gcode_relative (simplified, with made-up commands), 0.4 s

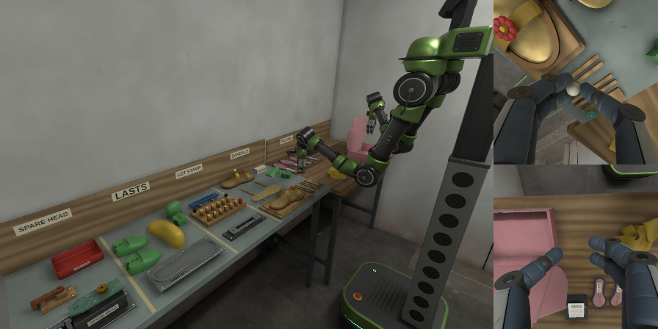R 429 -476 1072, 0 0 -100, -7 100 0, 32, tips 0 -25 145, 12 24 147, -12 24 147. L 559 184 947, 0 -1 -100, 71 -70 1, 7, tips 0 12 145, 12 -12 146, -12 -12 146. Base. Camera -136 1294 1504, 66 -65 -37, -71 -71 -2

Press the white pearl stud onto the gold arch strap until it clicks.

T2 G91 G1 X-17.0 Y110.0 Z-0.7 A0.0 B0.0 C0.0 S0.0
T2 M100 (thumb) 0.0 0.2 0.9
T2 M100 (index) 0.0 1.3 0.1
